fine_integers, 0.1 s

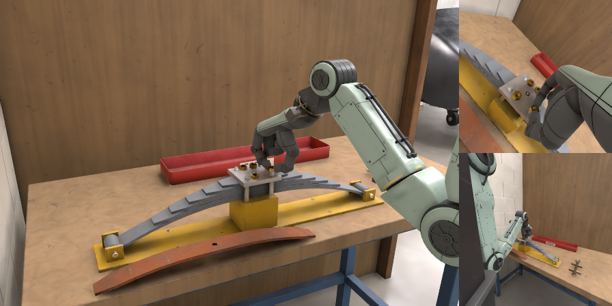R 496 -114 146, 2 0 -100, 97 -26 2, 4, tips 23 39 128, 25 70 131, 9 55 76, -14 52 67. Base. Camera 85 653 516, 53 -77 -35, -82 -57 0
49564,-11378,14649,24784,19091,227,376,2273,3928,12843,2520,6969,13114,865,5459,7588,-1424,5208,6747,0,0,0

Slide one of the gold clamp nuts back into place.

49594,-11405,14429,24784,19093,224,0,2373,4796,12489,2635,6091,12674,869,5419,7610,-1428,5217,6750,11,1,1
